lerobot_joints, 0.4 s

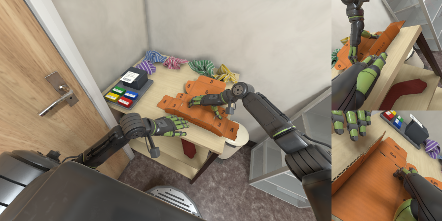R joints 61 18 -63 65 85 -65 -48, 551 -21 796, 1 1 -100, 14 99 1, 96, tips 16 -37 105, 21 130 107, 4 133 106, -13 131 104, -31 125 83. L joints 2 30 -24 139 28 -81 7, 341 106 817, 9 -6 -99, -78 62 -11, 29, tips 56 -104 74, 27 -143 97, 4 -154 102, -18 -145 97, -40 -123 85. Torso joints 373. Base. Camera 89 27 1336, 59 22 -78, 35 -94 0
{"right_j1.pos": 60.8, "right_j2.pos": 18.2, "right_j3.pos": -63.0, "right_j4.pos": 64.5, "right_j5.pos": 85.1, "right_j6.pos": -64.9, "right_j7.pos": -48.5, "right_grip.pos": 100, "right_thumb_x.pos": 16.3, "right_thumb_y.pos": -37.2, "right_thumb_z.pos": 105.2, "right_index_x.pos": 21.3, "right_index_y.pos": 129.8, "right_index_z.pos": 106.6, "right_middle_x.pos": 3.5, "right_middle_y.pos": 132.7, "right_middle_z.pos": 106.3, "right_ring_x.pos": -12.8, "right_ring_y.pos": 131.0, "right_ring_z.pos": 104.1, "right_little_x.pos": -30.7, "right_little_y.pos": 125.0, "right_little_z.pos": 83.4, "left_j1.pos": 2.5, "left_j2.pos": 29.9, "left_j3.pos": -24.0, "left_j4.pos": 139.2, "left_j5.pos": 28.3, "left_j6.pos": -80.6, "left_j7.pos": 6.6, "left_grip.pos": 31, "left_thumb_x.pos": 55.9, "left_thumb_y.pos": -104.0, "left_thumb_z.pos": 74.0, "left_index_x.pos": 26.7, "left_index_y.pos": -142.9, "left_index_z.pos": 97.0, "left_middle_x.pos": 3.9, "left_middle_y.pos": -153.8, "left_middle_z.pos": 101.9, "left_ring_x.pos": -17.8, "left_ring_y.pos": -144.5, "left_ring_z.pos": 97.2, "left_little_x.pos": -39.6, "left_little_y.pos": -123.0, "left_little_z.pos": 84.8, "t1.pos": 372.7, "forward.pos": 0.0, "left.pos": 0.0, "turn_left.pos": 0.0}

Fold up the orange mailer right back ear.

{"right_j1.pos": 60.0, "right_j2.pos": 17.4, "right_j3.pos": -63.4, "right_j4.pos": 62.1, "right_j5.pos": 85.3, "right_j6.pos": -65.2, "right_j7.pos": -51.1, "right_grip.pos": 100, "right_thumb_x.pos": 9.1, "right_thumb_y.pos": -33.4, "right_thumb_z.pos": 107.9, "right_index_x.pos": 21.3, "right_index_y.pos": 130.1, "right_index_z.pos": 107.1, "right_middle_x.pos": 7.6, "right_middle_y.pos": 120.6, "right_middle_z.pos": 113.3, "right_ring_x.pos": -12.8, "right_ring_y.pos": 130.5, "right_ring_z.pos": 104.8, "right_little_x.pos": -30.2, "right_little_y.pos": 124.8, "right_little_z.pos": 83.7, "left_j1.pos": 5.6, "left_j2.pos": 32.1, "left_j3.pos": -20.3, "left_j4.pos": 132.9, "left_j5.pos": 37.8, "left_j6.pos": -75.9, "left_j7.pos": -0.4, "left_grip.pos": 30, "left_thumb_x.pos": 55.5, "left_thumb_y.pos": -104.4, "left_thumb_z.pos": 73.3, "left_index_x.pos": 26.7, "left_index_y.pos": -142.9, "left_index_z.pos": 97.0, "left_middle_x.pos": 3.7, "left_middle_y.pos": -153.0, "left_middle_z.pos": 101.4, "left_ring_x.pos": -17.8, "left_ring_y.pos": -145.1, "left_ring_z.pos": 96.6, "left_little_x.pos": -39.6, "left_little_y.pos": -123.0, "left_little_z.pos": 84.8, "t1.pos": 371.5, "forward.pos": 0.1, "left.pos": 0.0, "turn_left.pos": 0.0}
